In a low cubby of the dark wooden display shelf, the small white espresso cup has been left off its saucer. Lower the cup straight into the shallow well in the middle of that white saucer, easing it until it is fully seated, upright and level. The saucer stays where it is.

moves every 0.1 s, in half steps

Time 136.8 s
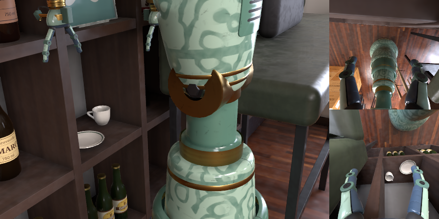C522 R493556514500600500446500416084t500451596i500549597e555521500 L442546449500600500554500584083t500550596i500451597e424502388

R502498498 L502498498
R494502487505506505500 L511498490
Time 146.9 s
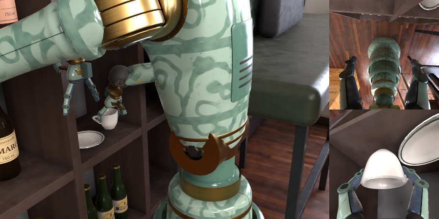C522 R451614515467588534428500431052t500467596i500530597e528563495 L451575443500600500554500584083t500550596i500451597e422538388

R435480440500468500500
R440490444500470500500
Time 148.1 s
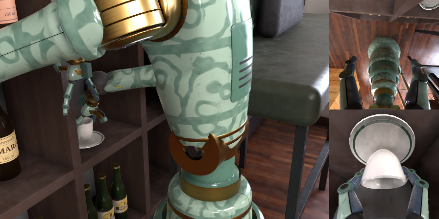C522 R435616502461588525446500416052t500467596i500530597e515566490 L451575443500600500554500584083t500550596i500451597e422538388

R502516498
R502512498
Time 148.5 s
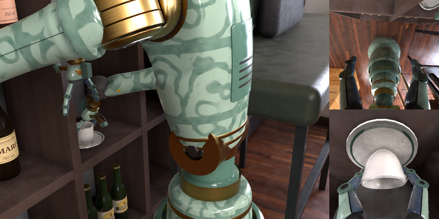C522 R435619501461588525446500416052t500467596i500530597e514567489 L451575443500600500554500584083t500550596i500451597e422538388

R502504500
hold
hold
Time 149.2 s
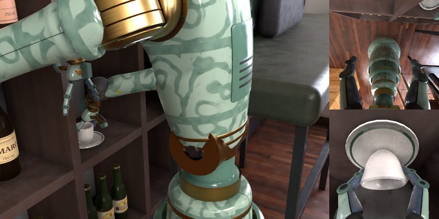C522 R435619502460588525446500416056t500466596i500532597e514567489 L451575443500600500554500584083t500550596i500451597e422538388

Rt500495500i500505500
Rt500493500i500508500
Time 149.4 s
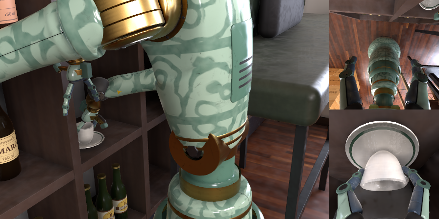C522 R435620501461588525446500416062t500462596i500535597e514567489 L451575443500600500554500584083t500550596i500451597e422538388

Rt500497500i500506500
Ri500503500
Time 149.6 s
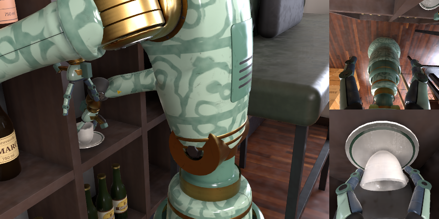C522 R435620501461588525446500416068t500461596i500539597e514567489 L451575443500600500554500584083t500550596i500451597e422538388

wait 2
R502496500t500496500i500505500
R507486495t500492500i500508500
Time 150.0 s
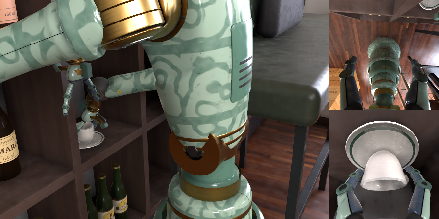C522 R435619501461588525446500416073t500458596i500542597e514567489 L451575443500600500554500584083t500550596i500451597e422538388

R515474490i500507500
R530456484t500496500e529492520
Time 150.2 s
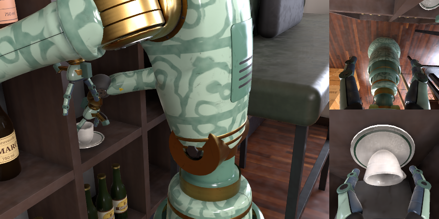C522 R437616500460588525446500416083t500453596i500547597e516567490 L451575443500600500554500584083t500550596i500451597e422538388

R543444474e544488526
R556444468
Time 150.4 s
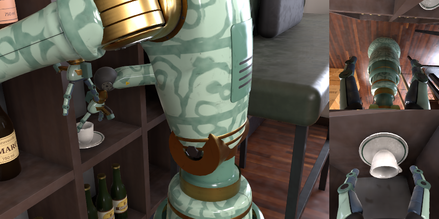C522 R442610497460588525446500416084t500452596i500547597e521565493 L451575443500600500554500584083t500550596i500451597e422538388

R562450465
R566462465
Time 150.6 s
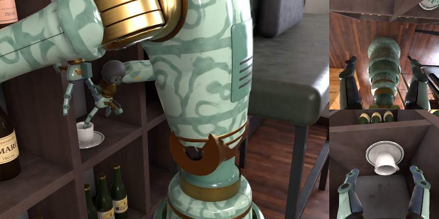C522 R449605494460588525446500416084t500452596i500547597e527565494 L451575443500600500554500584083t500550596i500451597e422538388

R564472465
R558480468
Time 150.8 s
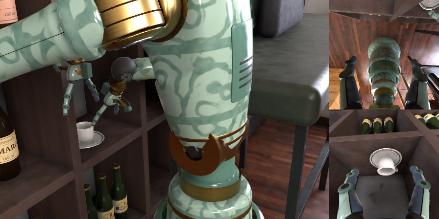C522 R456603490460588525446500416084t500452596i500547597e533564495 L451575443500600500554500584083t500550596i500451597e422538388

R547486473
R526492484
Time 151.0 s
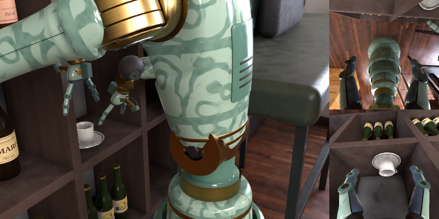C522 R460602488460588525446500416084t500452596i500547597e537563496 L451575443500600500554500584083t500550596i500451597e422538388

R509498495
hold
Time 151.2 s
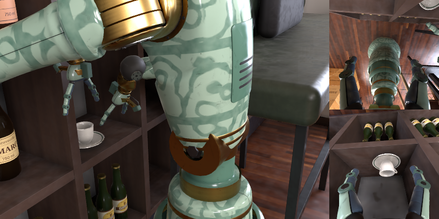C522 R461602488460588525446500416084t500452596i500547597e538563496 L451575443500600500554500584083t500550596i500451597e422538388

hold
hold
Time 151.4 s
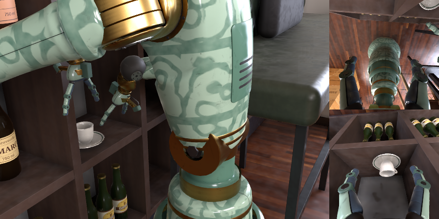C522 R461602488460588525446500416084t500452596i500547597e538563496 L451575443500600500554500584083t500550596i500451597e422538388

hold
hold
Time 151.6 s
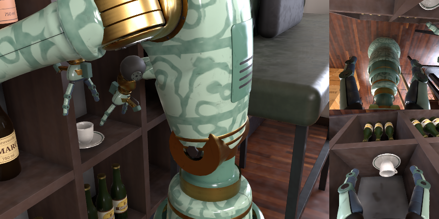C522 R461602488461588525446500416084t500452596i500547597e538563496 L451575443500600500554500584083t500550596i500451597e422538388

hold
hold
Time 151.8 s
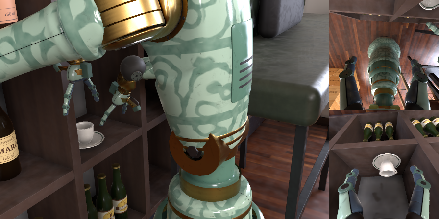C522 R461602488460588525446500416084t500452596i500547597e538563496 L451575443500600500554500584083t500550596i500451597e422538388

hold
hold
R502498498
done
